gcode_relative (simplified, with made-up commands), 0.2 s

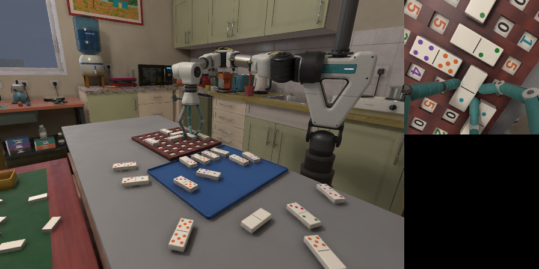R 271 -546 29, 0 0 -100, -97 25 0, 26, tips 0 -26 199, 11 12 197, -12 12 197. Base. Camera 1035 11 330, -80 -52 -30, -55 84 2

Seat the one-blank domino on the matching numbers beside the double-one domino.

G91 G1 X0.4 Y-0.4 Z1.2 A0.0 B0.0 C0.0 S23.6
M100 (thumb) 0.0 -16.2 4.0
M100 (index) 9.4 9.9 3.9
M100 (middle) -9.3 10.1 3.9
